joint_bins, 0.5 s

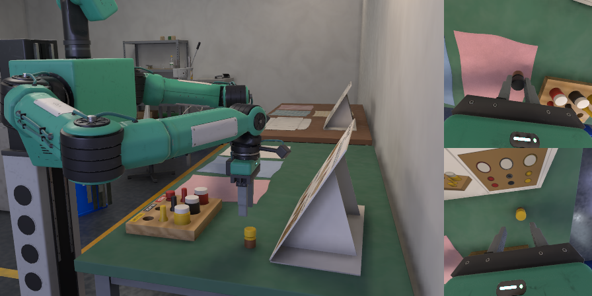R joints 82 37 -84 100 -96 92 -118, 589 -155 897, 0 0 -100, 0 -100 0, 52. L joints 78 45 -79 121 83 -96 74, 482 172 915, 1 0 -100, -1 -100 0, 26. Torso joints 585. Base. Camera 803 -1066 1250, -28 94 -22, 96 28 -2

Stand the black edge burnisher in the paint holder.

123 128 126 119 124 123 120 116 128 91 124 159 129 119 196 50 128 128 128 128
